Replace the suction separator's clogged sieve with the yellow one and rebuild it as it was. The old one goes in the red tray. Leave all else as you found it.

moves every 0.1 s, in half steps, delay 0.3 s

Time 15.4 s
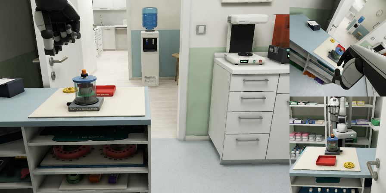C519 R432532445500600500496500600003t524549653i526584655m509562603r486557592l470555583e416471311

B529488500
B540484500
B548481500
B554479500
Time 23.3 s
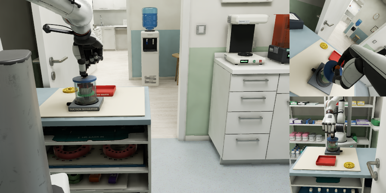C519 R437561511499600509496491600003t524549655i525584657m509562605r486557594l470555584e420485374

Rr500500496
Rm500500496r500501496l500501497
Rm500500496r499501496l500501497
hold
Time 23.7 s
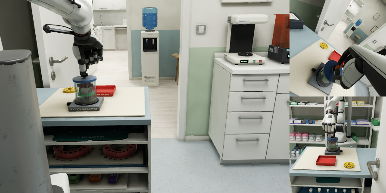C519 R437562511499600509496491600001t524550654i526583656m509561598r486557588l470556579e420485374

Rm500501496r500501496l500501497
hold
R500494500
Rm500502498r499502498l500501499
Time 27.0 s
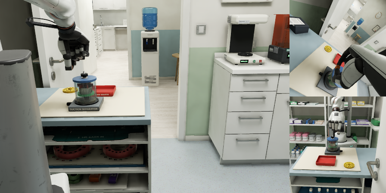C519 R421559509501600505496495600002t525550654i525583657m509564589r486561579l469559572e421485371

R442570493496500501500
R467578494
R486582495
R497578497
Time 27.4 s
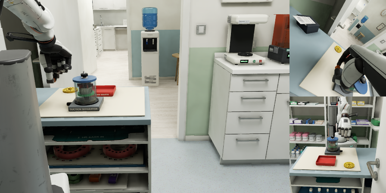C519 R402572508501600501496499600002t525550654i525583657m509564589r486561579l469559572e422484375

R502566499
R504554499
R504534499
R501522498
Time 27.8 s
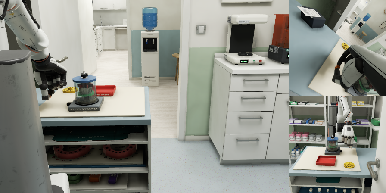C519 R397589507501600500496500600002t525550654i526583657m509564589r486561579l469559572e421484382

R501510498
hold
R502500499
hold
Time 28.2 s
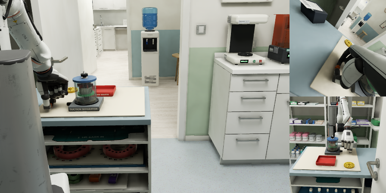C519 R397598507500600500496500600002t525550654i526583657m509564589r486561579l469559572e421484386

Rt501508497i502492497
Rt500503499i500497499
R502498499t500499500i500501500
Rt500499500
R500496500t500499500i500502500
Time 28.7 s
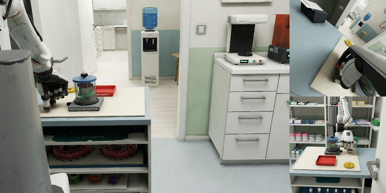C519 R397599507500600500496500600002t525550654i526583656m509564589r486561579l469559572e421484386

Rt500498500i499502500
R500492500t500495500i499506500m500499503r500499502l500499502
R502480499t500495500m500499508r500496504
R501466498t500497500m500499508r500498509l501497507
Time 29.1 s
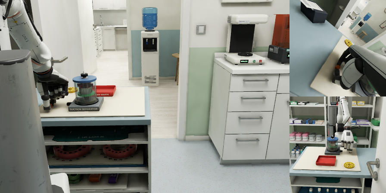C519 R397598507500600500496500600006t525548655i526585657m509564589r486561579l469559572e421484386

R499452498m500500509r500499506l501499504
R500446500m500500508r500500504l501498507
R500456500m500499507r500500503l501499506
R500470500m500500503
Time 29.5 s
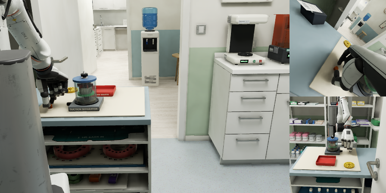C519 R397594507500600500496500600013t525543655i525591657m509563596r486557584l469558576e421484384

R500484500i500499500m500500502r500500503
Rr500500503
Rr500500503
hold
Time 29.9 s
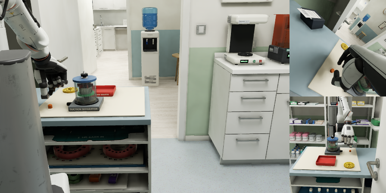C519 R397585507500600500496500600013t525543655i525591657m509562604r486558590l470556583e422484380

hold
Rt500496505i499506507m499500506
Rt499481517i499523519m498507532
Rt500462522i502543521m496539562
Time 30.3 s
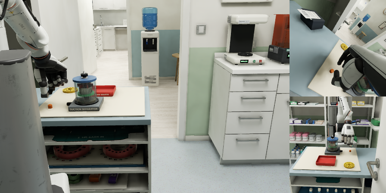C519 R397585507500600500496500600012t525543655i525590657m509562605r486557593l470556584e422484380

Rt499455515i504544511m498571562
Rt498463503i509530500m499570535
Rt497480497i508513497m503547508
Rt498491498m503522500
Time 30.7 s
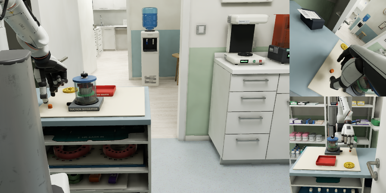C519 R397585507500600500496500600071t524513676i525628680m506584658r486558593l470556584e422484380

hold
Ri501506498
R502496499t500508502i500503499m500497500
R502480499t500514502i500497499m500491500
